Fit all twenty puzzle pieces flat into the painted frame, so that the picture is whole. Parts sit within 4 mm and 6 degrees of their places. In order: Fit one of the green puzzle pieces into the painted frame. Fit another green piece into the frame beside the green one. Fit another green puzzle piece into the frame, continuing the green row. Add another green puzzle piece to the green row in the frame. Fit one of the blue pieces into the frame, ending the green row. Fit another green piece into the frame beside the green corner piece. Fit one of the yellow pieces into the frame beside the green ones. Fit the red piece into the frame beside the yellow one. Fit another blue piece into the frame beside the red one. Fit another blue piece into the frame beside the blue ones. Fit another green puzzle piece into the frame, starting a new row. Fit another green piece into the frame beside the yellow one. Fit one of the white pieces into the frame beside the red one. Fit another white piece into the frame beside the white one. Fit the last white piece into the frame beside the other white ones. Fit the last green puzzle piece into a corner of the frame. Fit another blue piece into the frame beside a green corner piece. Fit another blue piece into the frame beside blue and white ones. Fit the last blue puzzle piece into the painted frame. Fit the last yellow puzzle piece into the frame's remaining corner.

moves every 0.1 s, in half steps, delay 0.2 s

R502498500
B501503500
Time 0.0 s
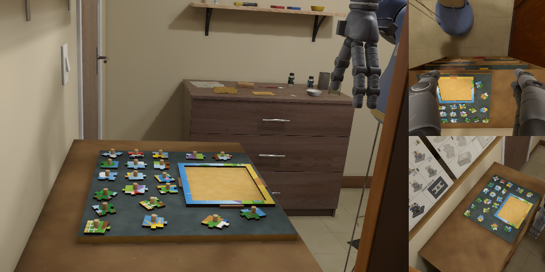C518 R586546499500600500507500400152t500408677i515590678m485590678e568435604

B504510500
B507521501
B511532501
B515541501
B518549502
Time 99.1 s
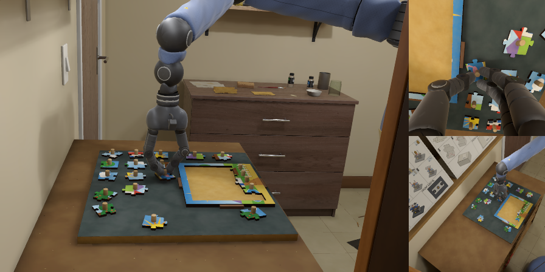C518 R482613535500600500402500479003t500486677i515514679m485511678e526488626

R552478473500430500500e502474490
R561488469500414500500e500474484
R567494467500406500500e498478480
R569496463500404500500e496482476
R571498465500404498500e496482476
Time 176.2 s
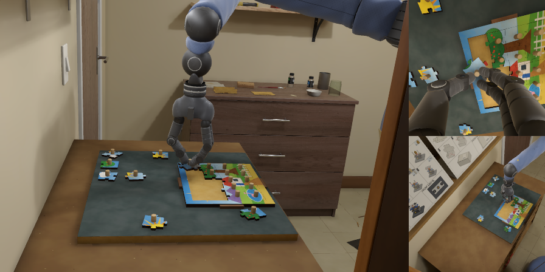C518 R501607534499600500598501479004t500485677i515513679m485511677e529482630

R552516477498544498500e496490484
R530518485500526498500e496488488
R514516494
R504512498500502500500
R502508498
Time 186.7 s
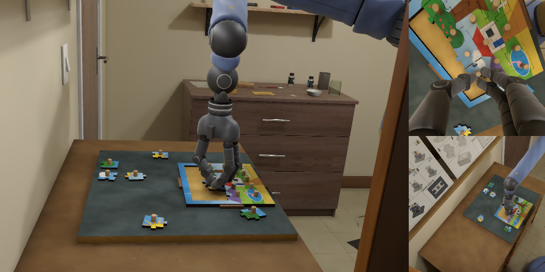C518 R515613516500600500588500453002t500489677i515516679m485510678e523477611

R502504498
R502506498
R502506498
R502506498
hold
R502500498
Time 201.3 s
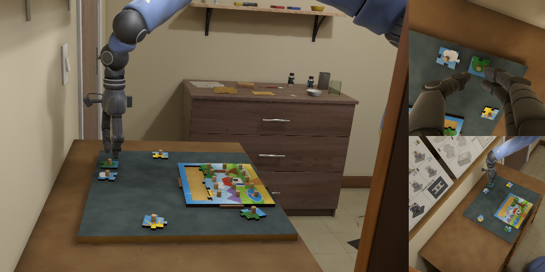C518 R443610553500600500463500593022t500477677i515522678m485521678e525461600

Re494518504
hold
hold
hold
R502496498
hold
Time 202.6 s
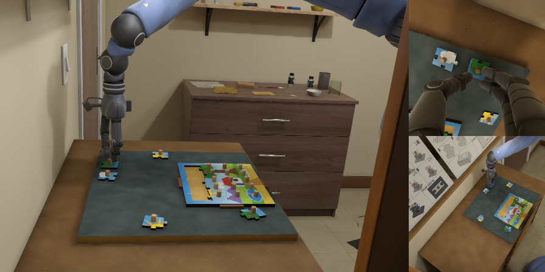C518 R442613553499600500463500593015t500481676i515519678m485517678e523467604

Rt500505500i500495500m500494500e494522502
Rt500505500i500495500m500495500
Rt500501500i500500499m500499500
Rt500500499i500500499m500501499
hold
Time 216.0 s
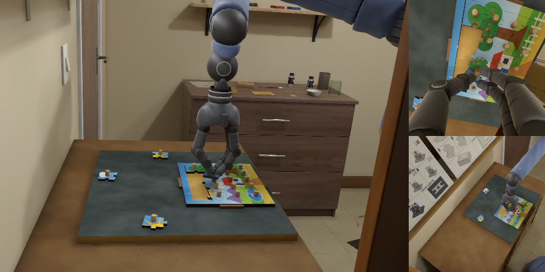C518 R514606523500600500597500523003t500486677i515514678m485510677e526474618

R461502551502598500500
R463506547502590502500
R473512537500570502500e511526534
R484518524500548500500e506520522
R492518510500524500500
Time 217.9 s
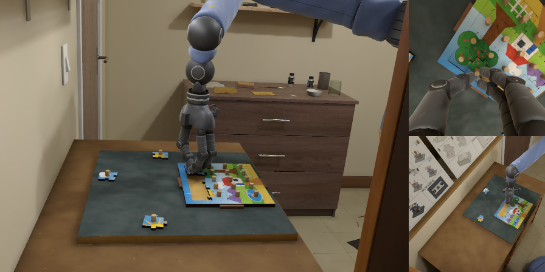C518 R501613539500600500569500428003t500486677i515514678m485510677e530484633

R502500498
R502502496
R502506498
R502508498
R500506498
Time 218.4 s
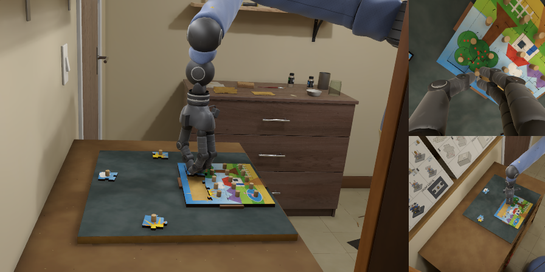C518 R501613538500600500570500428003t500486677i515514678m485510677e530485633

R500502498500498500500
R500500498
hold
hold
R502500498t500501500i500498500
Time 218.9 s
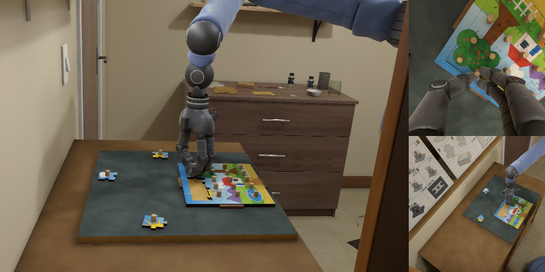C518 R501615538500600500570500429003t500486677i515514678m485510677e529486632

Ri500499500
Rt500499500i500501500m500501500
Rt500497500i500503500m500503500
R502498498t500496500i500504500m500504500
R502494498t500495500i500505500m500505500
R502490498t500491500i500508500m500508500
R502484498t500493500i500505500m500507501
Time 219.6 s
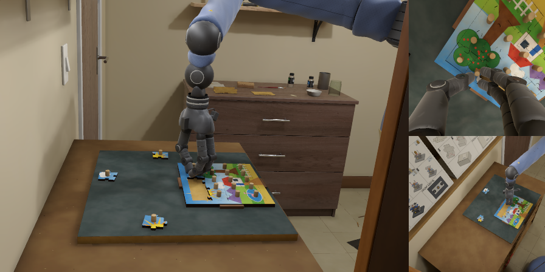C518 R501615538500600500570500429008t500484677i515516678m485513677e529486632

R502476498t500496500
R500472498
R484472496500498500500
R462476493m500501500
R432482487500496500500e487490470
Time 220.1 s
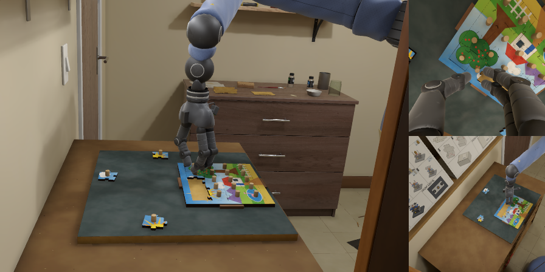C518 R500611538500600500570500429022t500477677i515522678m485521678e530484633

R406490484500494500500e481492458
R388494482500492502500i500499500e475502446
R380496480500490502500e473508440
R378496480500492502500e471510431
R380498480500492502500e471512425
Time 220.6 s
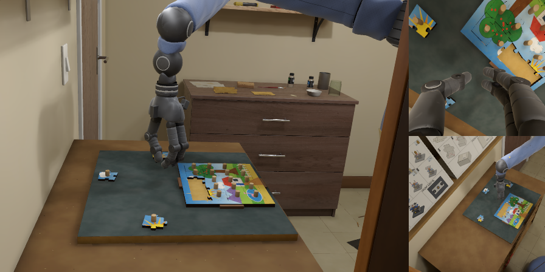C518 R477608535501600500574499433022t500477677i515522678m485521678e526481624

R386498482500492504500e473514425
R394500484500492504500e475516424
R418504486500494504500
R446508489
R476508494
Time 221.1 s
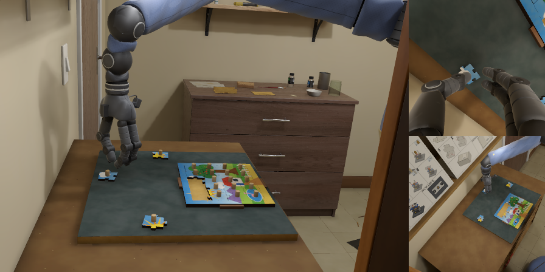C518 R447608530501600499579499438022t500477677i515521678m485521678e519483605

R494506498
R502504498500498502500
hold
R502498498
hold
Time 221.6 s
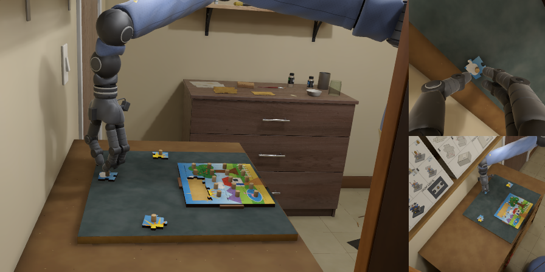C518 R441611529500600499580500440022t500477677i515521678m485521678e518486599

hold
R502504498t500505500i500494500m500495500
R502510498
R502518498t500505500i500494500m500495500
R500520498t500505500i500494500m500495500
R502518498t500505500i500494500m500495500
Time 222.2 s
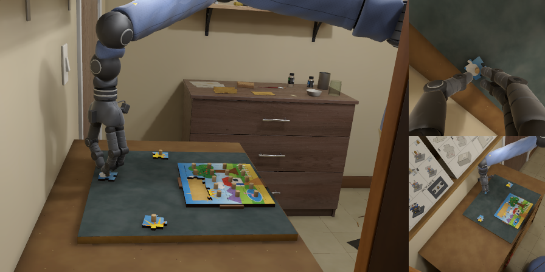C518 R441613529500600499580500440014t500481677i515517678m485518678e517487599

R502510498t500505500i500494500m500495500
R502502498t500501500i500499500m500494500
Rt500499500i500499499m500494500
Rt500502499i500496498m500499499
Ri500496499
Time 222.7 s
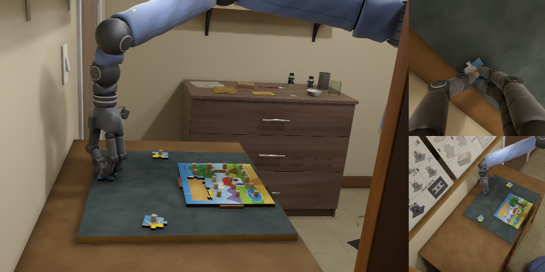C518 R441616529500600499580500440004t500485677i515513679m485510678e517489598

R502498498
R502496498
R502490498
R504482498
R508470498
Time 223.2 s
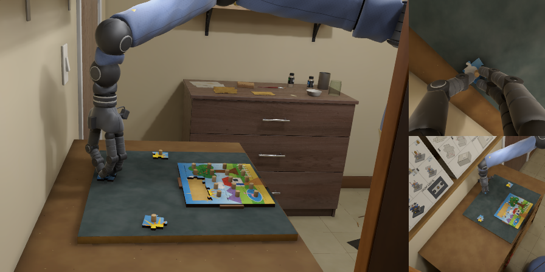C518 R441616529500600499580500440004t500485677i515512679m485510677e517490598

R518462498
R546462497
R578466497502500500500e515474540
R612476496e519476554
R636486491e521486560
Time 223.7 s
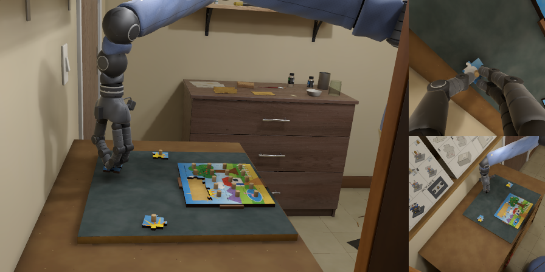C518 R447609529499600500580500439004t500485677i515512679m485510677e518485602

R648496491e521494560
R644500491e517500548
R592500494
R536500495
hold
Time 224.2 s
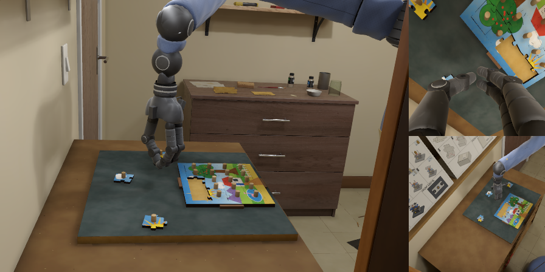C518 R482607528498600500580502440000t500487676i515509678m485510677e524480618

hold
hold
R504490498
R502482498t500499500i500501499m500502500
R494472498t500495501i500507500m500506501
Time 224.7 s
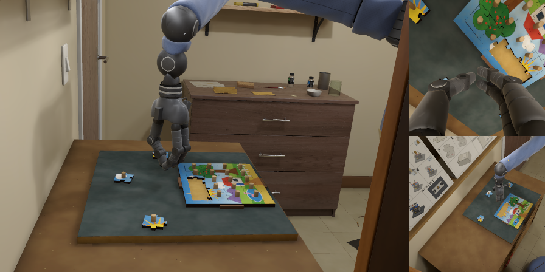C518 R483607528500600500580500440000t500487676i515509678m485510677e525480619

R482468500t500491500i500512500m500510500
R460466501t500492500i500511500m500509500
R442470501i500507500m500506500
R448480501
R466490501t500499500
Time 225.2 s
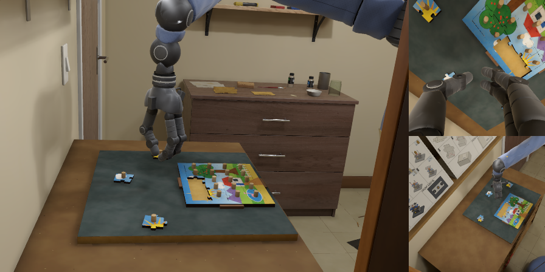C518 R477600528500600500580500440018t500479676i515520678m485519678e525477618

R486494498
hold
hold
R504498500500500502500
hold
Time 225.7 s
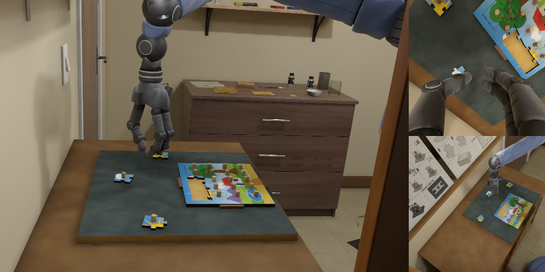C518 R470598528500600500580500440021t500477676i515521678m485521678e524476615

R502498498
hold
R494502496e496502490
R480508498500502500500
R454520497500506500500
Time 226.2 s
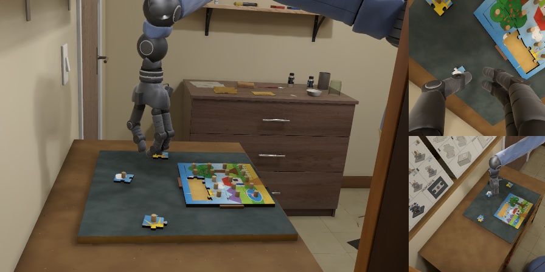C518 R470598528499600500580501440021t500477676i515521678m485521678e524477616

R432534497500510500500
R428540497500510500500
R442536497500508500500
R468524499
R490514498
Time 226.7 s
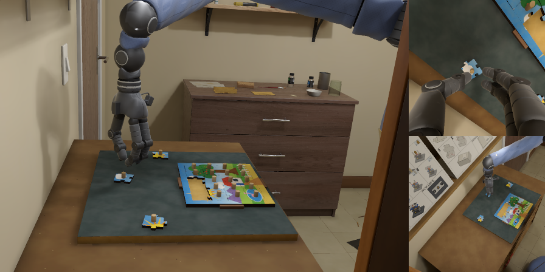C518 R455606528501600500576499434021t500477676i515521678m485521678e521482608

R500508500e496506490
hold
R502500498
hold
hold
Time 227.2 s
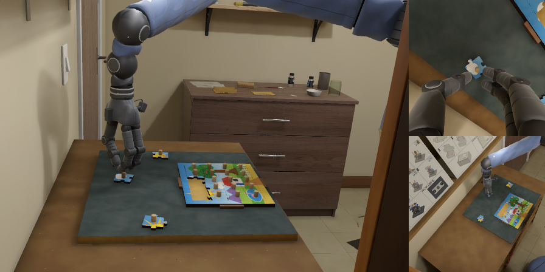C518 R452610528500600500575500434021t500477676i515521678m485521678e519485605

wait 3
R502496498
hold
hold
R502502498t500505500i500496500m500496500
R502510500
R502520500i500495500m500496500
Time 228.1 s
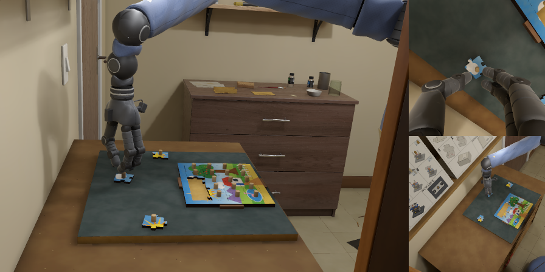C518 R452610528500600500575500434021t500477676i515521678m485521678e519485605

R502524498t500505500i500495500m500496500
R502518498i500495500m500496500
R502510498t500504500i500495500m500496500
Rt500505500i500495500m500496500
Rt500499500i500501500m500496500
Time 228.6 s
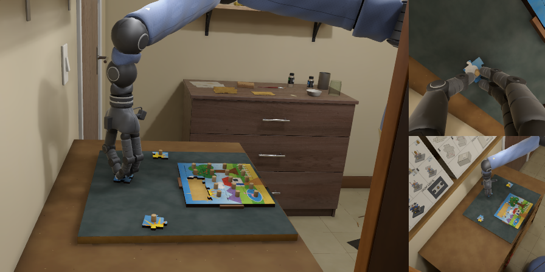C518 R452616528500600500575500434007t500485676i515514678m485515678e518488604

Rt500499500i500501500m500495500
Rm500495500
Rt500502500i500498500m500501500
Rm500502500
R502490498i500497499m500502500
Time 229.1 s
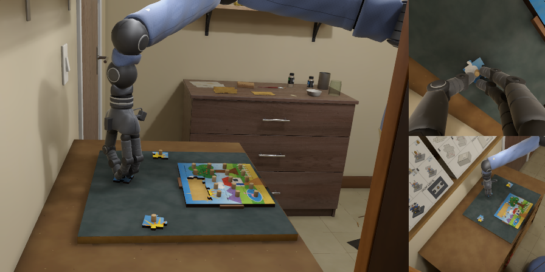C518 R452616528500600500575500434004t500485677i515514678m485508678e518488604

R504482498
R508470498
R516462498t500502499
R538460497502498500500
R564466499502496500500
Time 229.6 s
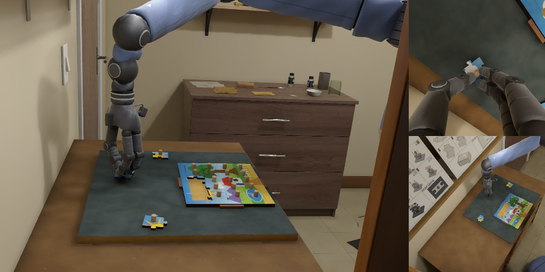C518 R453612528500600500575500434004t500486677i515514678m485510678e519487605

R590478496500496500500e517482542
R610488496500494500500e517486542
R620494496500494498500e517494544
R622498496500494498500e515500540
R616504496500494498500e511506530
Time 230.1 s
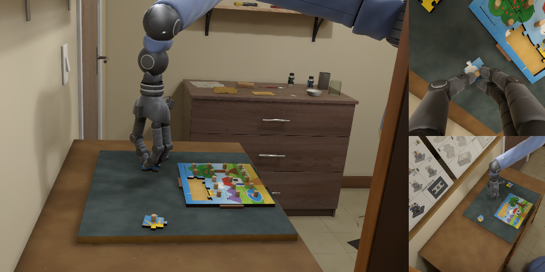C518 R471606528499600500577501436003t500486677i515514678m485510678e523481614

R608508496e508508526
R584514496500496498500
R556518497
R528520497
R510518498
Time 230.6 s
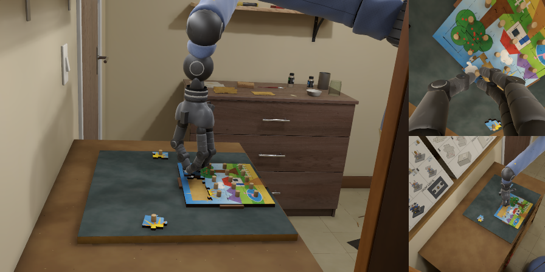C518 R500609527499600500580501440003t500486677i515514678m485510678e526481623

R504512498
R502504498500500498500
hold
hold
hold
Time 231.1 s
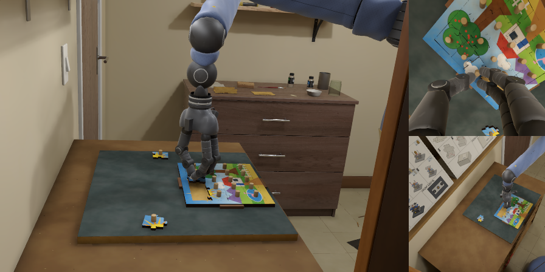C518 R503612527500600500580500440003t500486677i515514678m485510678e525484623

R502498498
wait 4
R502498498500498500500
R502500498
R502502498
R502504498
R502506498
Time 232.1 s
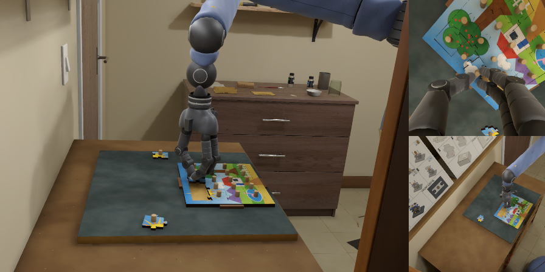C518 R503613527500600500581500441003t500486677i515514678m485510678e525484623

R502506500
R502506500
R502504498
R504502498
hold
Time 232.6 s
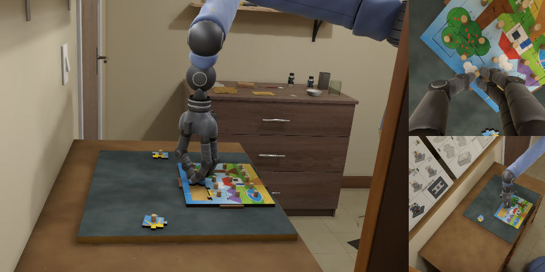C518 R502615527500600500581500441003t500486677i515514678m485510678e525485623

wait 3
R502500498t500501500i500499500
hold
R502500498t500499500i500501500m500501500
Rt500497500i500502500m500503500
R502496498t500496500i500504500m500504500
R502494498t500495500i500505500m500505500
R502490498t500492500i500507500m500509500
R502484498t500494500i500505500
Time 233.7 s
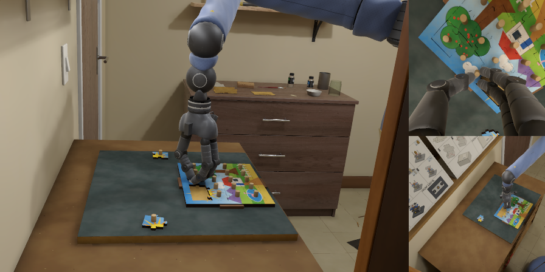C518 R502615527500600500581500441007t500484677i515515678m485513678e525486623

R502478498
R502474494t500499500e502484494
R494472480502502502500
R485474460502504502500
R475484430500506500500
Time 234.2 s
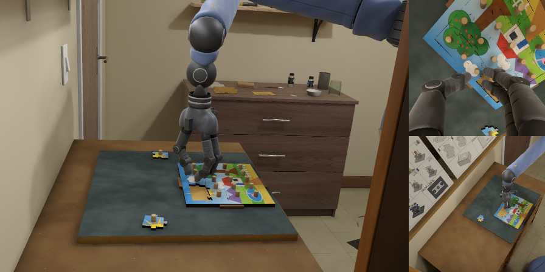C518 R503612527500600500581500441022t500477677i515522679m485521678e525483623

R464492405500508500500
R456496389500508500500e466510391
R454496383500508500500e470508387
R452496379500510502500e474514384
R454498381498510502500e480516384
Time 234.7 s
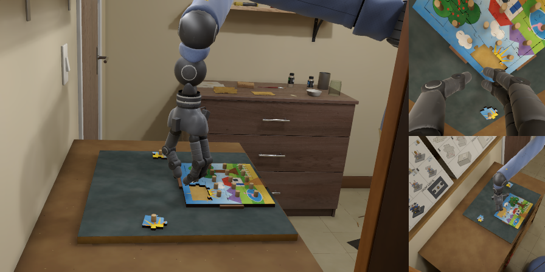C518 R494608508500600501577500436022t500477677i515522679m485522678e519482604

R456500387498510502500
R460502399500508502500
R469506423500506502500
R479508446498504502500
R492508474
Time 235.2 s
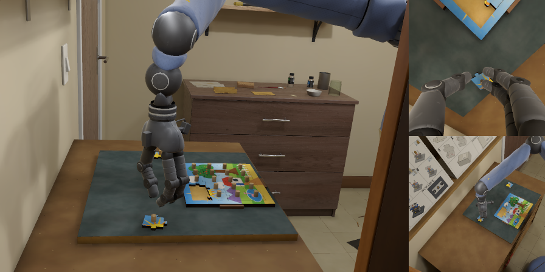C518 R482609478501600501571500430022t500477677i515522679m485522678e515485573

R500506492
R502502500
R502500498
hold
hold
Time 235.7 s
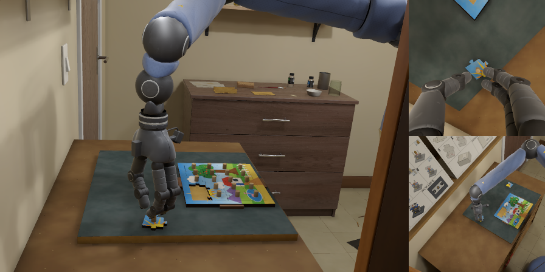C518 R479611471500600500570500429022t500477677i515522679m485522678e514488566

R502498500
R502498500
hold
hold
R502504498t500505500i500494500m500495500
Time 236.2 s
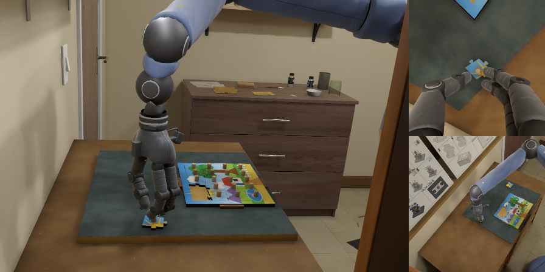C518 R479611470500600500570500429022t500477677i515522679m485522678e514488566

R502510498
R502516498t500505500i500494500m500495500
R502520500t500505500i500494499m500495500
R502516500t500505500i500494499m500495500
R502510498t500505500i500498500m500495500
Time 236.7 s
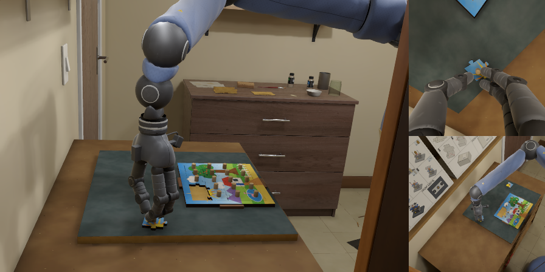C518 R479614470500600500570500429012t500482677i515516679m485517678e514490566

Rt500502500i500501500m500495500
Rt500500499m500495500
Rt500499500m500495500
Rt500502499i500497499m500501499
Ri500498500m500502500
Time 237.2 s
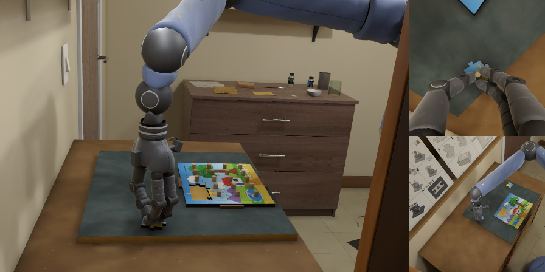C518 R479616470500600500570500429004t500485677i515515678m485509678e514492566

hold
R502490500t500502500
R504482500i500498499
R506472502e502482500
R508464510
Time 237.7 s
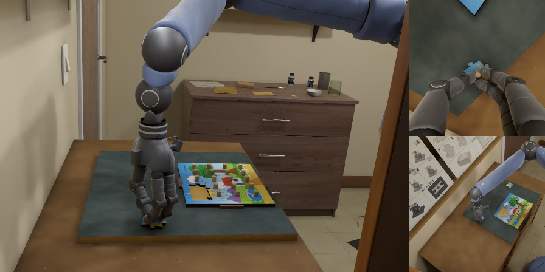C518 R479616471500600500570500429003t500486676i515514679m485510678e514492566

R519462530500496500500
R533466553500494500500
R547478579502492500500
R558488595502490500500e512482598
R562494603500490500500e516486606
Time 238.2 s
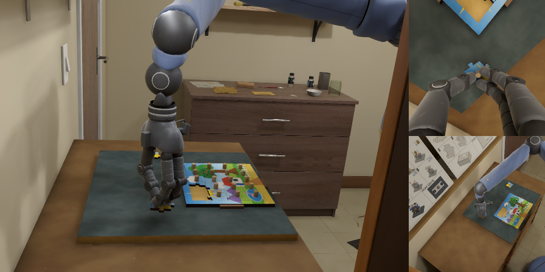C518 R483607479499600500572500431003t500487677i515514678m485510678e515485574

R562496605500490498500e520490610
R560502601502488498500
R556508593502490498500
R543514569502492498500
R529520545
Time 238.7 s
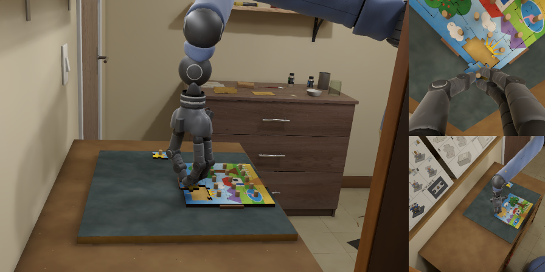C518 R499607507499600500579501439003t500487677i515514678m485510678e519481602

R514520522
R506516506
R502510500
R502504498
R502500498500498500500
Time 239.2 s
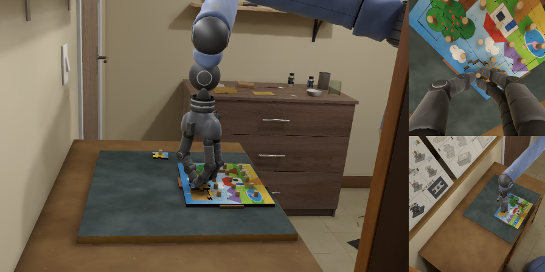C518 R504612515500600500580500440003t500487677i515514678m485510678e522484613

hold
R502498498500500500500
hold
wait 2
R502496502496500502500
R502496504494502502500
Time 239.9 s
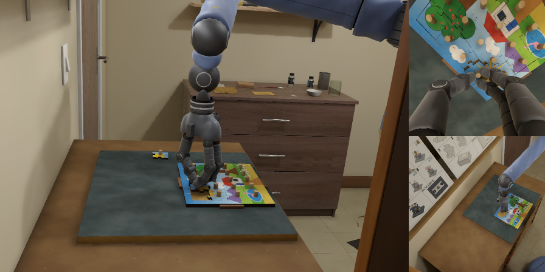C518 R504613515500600500581500441003t500487677i515514678m485510678e521485612

R502496506492502502500e511506536
R504496504490502502500
hold
R502498500496502500500
hold
